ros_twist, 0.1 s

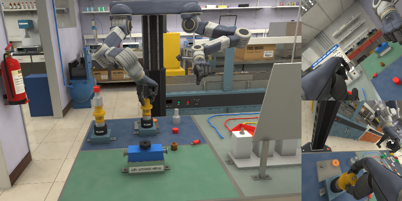R 536 -134 153, 0 0 -100, -61 79 0, 24, tips 14 27 124, 24 66 125, 7 66 124, -10 40 62, -21 40 56. L 492 127 211, 51 -10 -85, -84 17 -52, 34, tips 15 -13 109, 15 -81 110, 6 -43 74, -10 -40 66, -22 -39 59. Base. Camera 1572 -254 488, -94 13 -30, 14 99 -3

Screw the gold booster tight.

right_twist: {linear: {x: -0.005, y: -0.003, z: -0.003}, angular: {x: -0.02, y: 0.02, z: -1.84}}
right_gripper: {position: 0.009}
right_thumb: {thumb_x: 0.000, thumb_y: 0.000, thumb_z: 0.000}
right_index: {index_x: 0.000, index_y: 0.000, index_z: 0.000}
right_middle: {middle_x: 0.000, middle_y: 0.000, middle_z: 0.000}
right_ring: {ring_x: 0.001, ring_y: -0.001, ring_z: -0.017}
right_little: {little_x: 0.000, little_y: 0.000, little_z: 0.000}
left_twist: {linear: {x: -0.004, y: -0.002, z: 0.002}, angular: {x: 0.00, y: 0.00, z: 0.00}}
left_gripper: {position: 0.035}
left_thumb: {thumb_x: 0.000, thumb_y: 0.000, thumb_z: 0.000}
left_index: {index_x: 0.000, index_y: 0.000, index_z: 0.000}
left_middle: {middle_x: 0.000, middle_y: 0.000, middle_z: 0.000}
left_ring: {ring_x: 0.000, ring_y: 0.000, ring_z: 0.000}
left_little: {little_x: 0.000, little_y: 0.000, little_z: 0.000}
cmd_vel: {linear: {x: 0.000, y: 0.000}, angular: {z: 0.00}}
